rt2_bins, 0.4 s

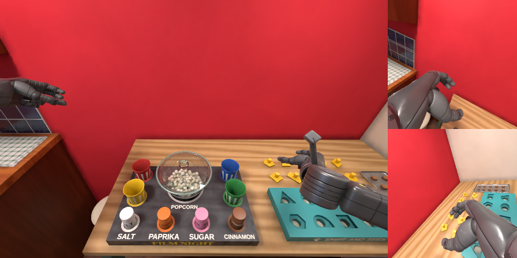R 487 -331 1099, 79 21 -57, 26 -97 0, 60, tips 15 9 125, 23 84 126, 6 84 126, -10 40 66, -21 39 60. L 535 399 1295, 49 -66 -57, -80 -60 0, 60, tips 15 -10 125, 24 -84 125, 6 -84 125, -10 -40 66, -22 -39 60. Base. Head 0 34. Camera 80 0 1495, 82 0 -57, 0 -100 0

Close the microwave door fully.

0 128 126 127 128 128 128 94 128 128 128 128 128 128 128 128 128 128 128 128 128 128 128 128 126 129 128 128 128 98 128 128 128 128 128 128 128 128 128 128 128 128 128 128 128 126 138 129 128 128
